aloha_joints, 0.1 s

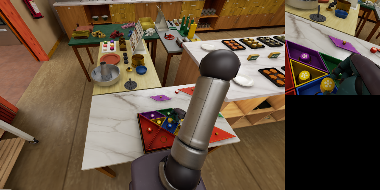R joints 31 43 -16 128 -82 -51 52, 381 -120 92, 0 39 -92, 100 1 1, 16, tips 15 25 124, 15 66 126, 7 44 67, -10 41 60, -21 40 54. Torso joints 723. Base. Camera 18 141 825, 64 -10 -76, -16 -99 0
[0.546, 0.750, -0.278, 2.228, -1.423, -0.888, 0.910, 0.16, 0.015, 0.025, 0.124, 0.015, 0.066, 0.126, 0.007, 0.044, 0.067, -0.010, 0.041, 0.060, -0.021, 0.040, 0.054, 0.723, 0.000, 0.000, 0.000]

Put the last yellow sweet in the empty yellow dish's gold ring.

[0.670, 0.769, -0.362, 2.264, -1.542, -0.982, 0.824, 0.01, 0.015, 0.030, 0.123, 0.015, 0.060, 0.125, 0.007, 0.044, 0.067, -0.010, 0.041, 0.060, -0.021, 0.040, 0.055, 0.723, 0.000, 0.000, 0.000]
